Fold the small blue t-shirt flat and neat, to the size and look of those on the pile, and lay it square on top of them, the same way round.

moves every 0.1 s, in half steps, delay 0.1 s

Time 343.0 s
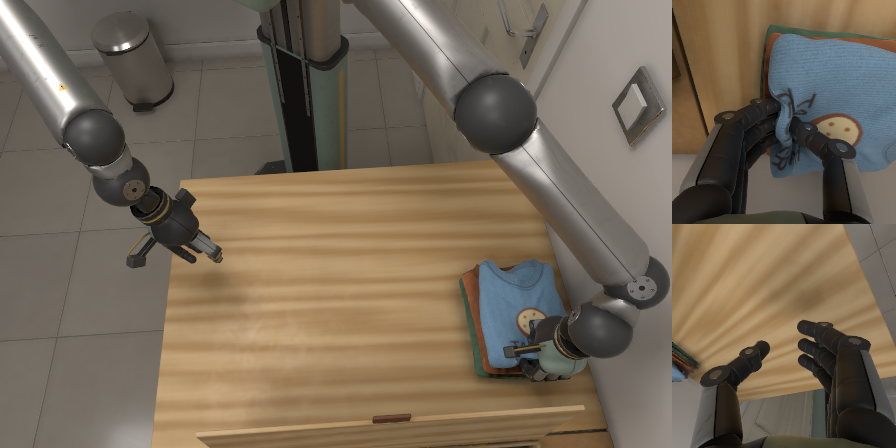C563 R433700341528596494417528549032t500474645i523524646m500524647r477524646e373601402 L584718298500600507492493599006t500512643i523491646m500489646r477491645e547620355

L498500506498500499500
L502496505494500500500
L497494512492500499500
L496492516492500499500i500502500
L490494520495500502500
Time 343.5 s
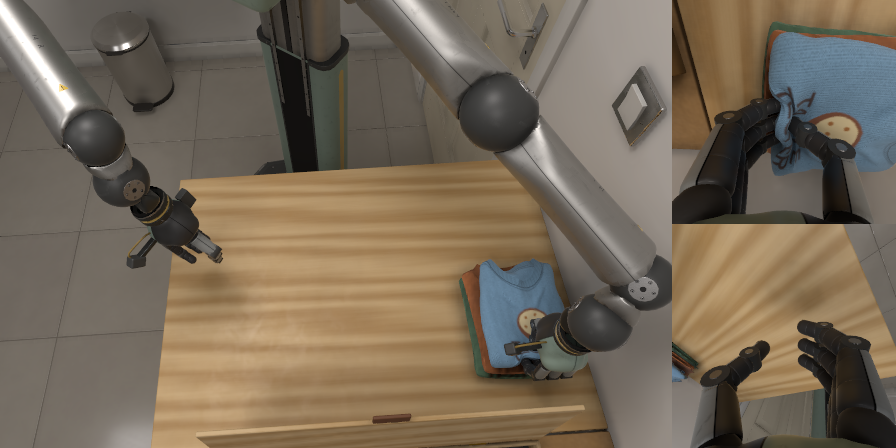C563 R434700341528596494417528549032t500474645i523524646m500524647r477524646e373601402 L585718299501600502491498600004t500511643i523492646m500490646r477492645e551624360

L491494518t500497499m500504499
Li500502499r500502500
L495496507
Lt500497499
hold
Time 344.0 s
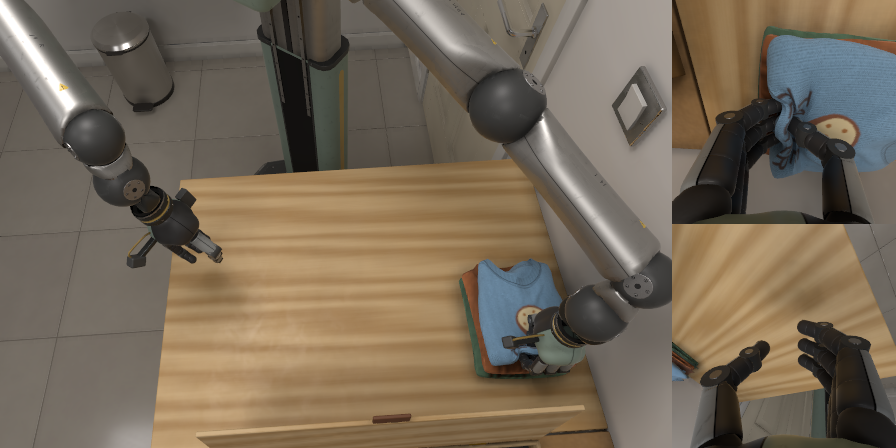C563 R434700341528596494417528549032t500474645i523524646m500524647r477524646e373601402 L584717300500600501491499600004t500511643i523493645m500490646r477492646e554626363

hold
hold
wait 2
Le496494494
L497498507e499486493
Le499484493
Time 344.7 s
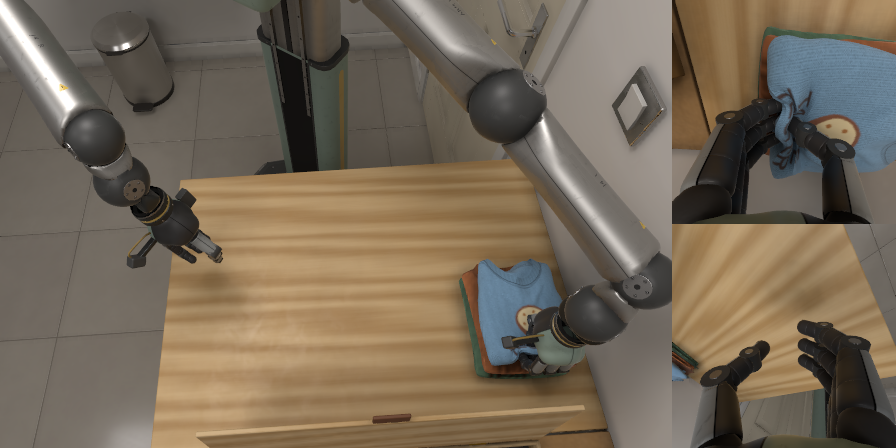C563 R434700341528596494417528549032t500474645i523524646m500524647r477524646e373601402 L584717300500600501491499600004t500511643i523493645m500490646r477492646e554624362

hold
Le497488492
hold
L497496507e501486496
L494498509e503484497
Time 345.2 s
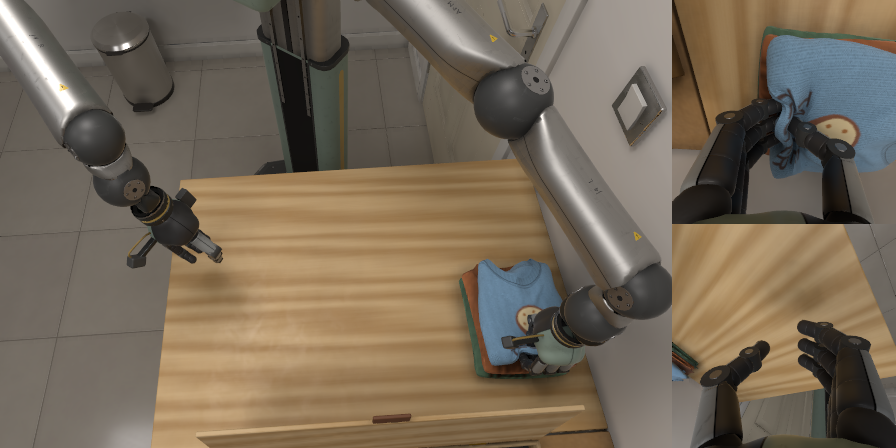C563 R434700341528596494417528549032t500474645i523524646m500524647r477524646e373601402 L584717300500600501491499600004t500511643i523493645m500490646r477492646e555621362

Le503484497
L496498509
Le503488497
Le502486494
Li500502500e502482494
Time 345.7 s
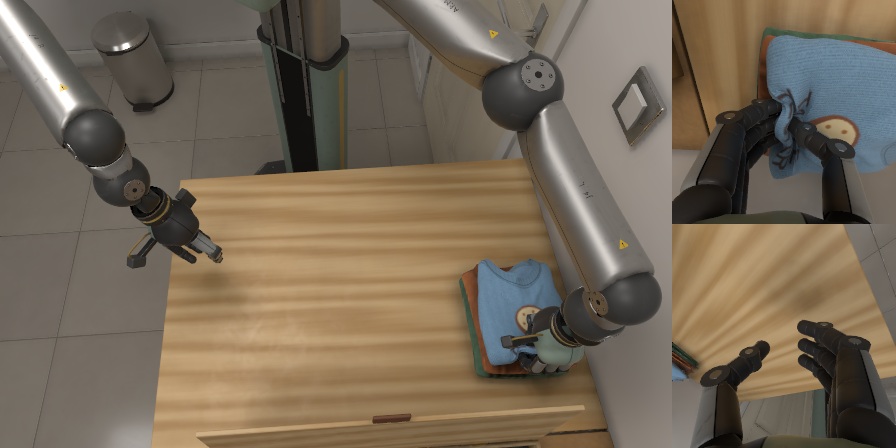C563 R434700341528596494417528549032t500474645i523524646m500524647r477524646e373601402 L584717300500600501491499600004t500511643i523493645m500490646r477492646e557616362

hold
Le500490496
L498500510t500496499e500490494
Le499490493
Le497492492
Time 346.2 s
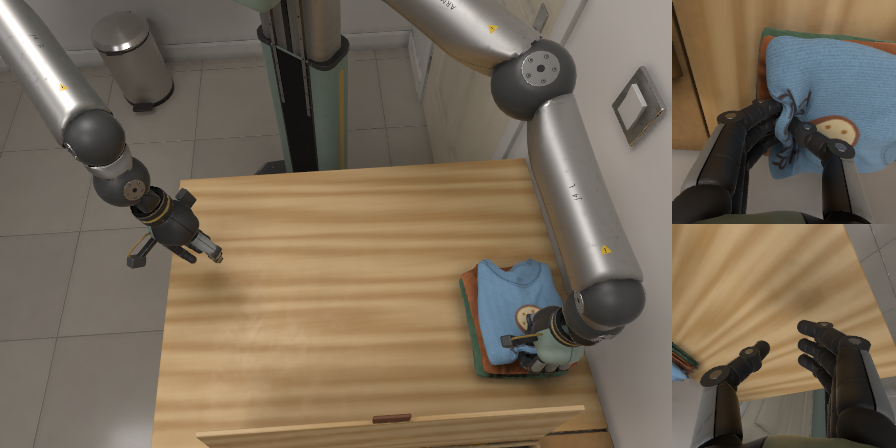C563 R434700341528596494417528549032t500474645i523524646m500524647r477524646e373601402 L584717300500600501491499600004t500511643i523493646m500490647r477492646e558611361

Lm500505498r500502499
L500498506500500500500e494496493
L499498508e497494492
Le497496492
hold
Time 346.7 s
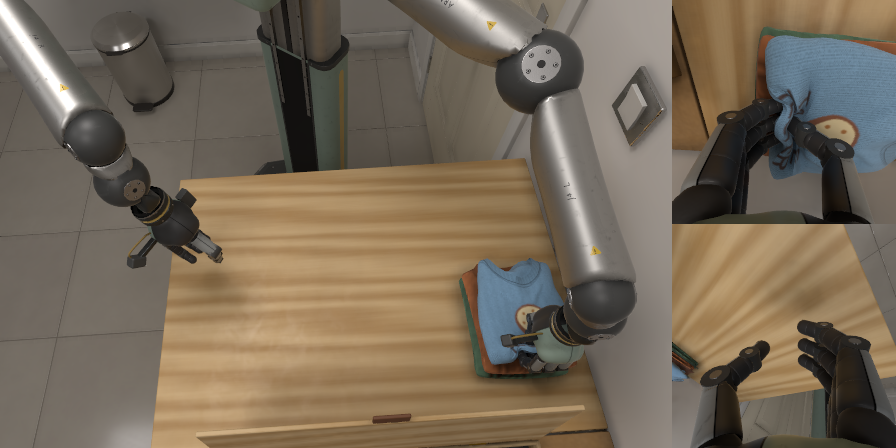C563 R434700341528596494417528549032t500474645i523524646m500524647r477524646e373601402 L584717300500600501492499600004t500511643i523493646m500490647r477493645e558608361

hold
Lr500502500
hold
hold
L499484508i500502499
L498470510
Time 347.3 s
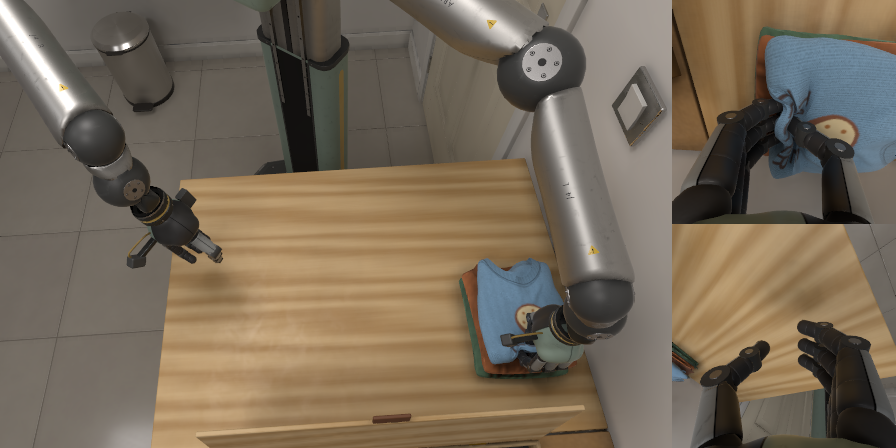C563 R434700341528596494417527549032t500474645i523524646m500524647r477524646e373601402 L584716300500600501492499600004t500511644i523493646m500490647r477493646e559606362

L500462511497500501500r500502499
L499460513496498500500
L499456514
L497454514496500500500
L499452514
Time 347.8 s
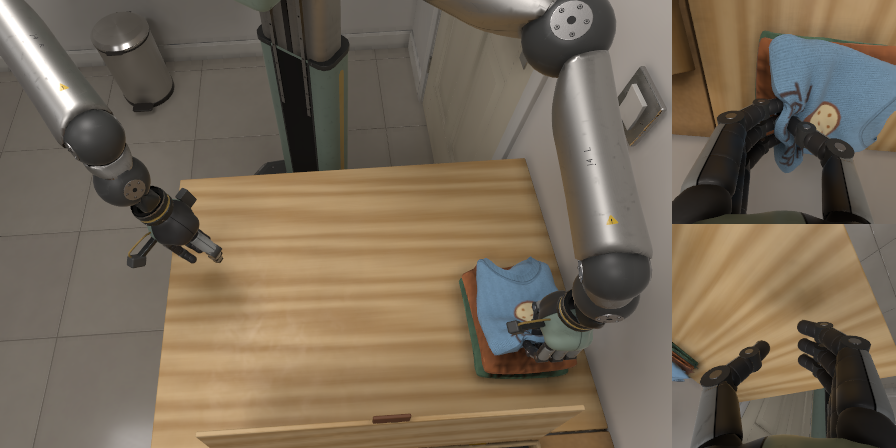C563 R434700341528596494417528549032t500474645i523524646m500524647r477524646e373601402 L584705302500600498491502600004t500511644i523494645m500490647r477494645e565596368

L499452519496500500500e517476528
L496450520496500500500
L495450524496500500500
L498448527496500500500
L495448528496500500500
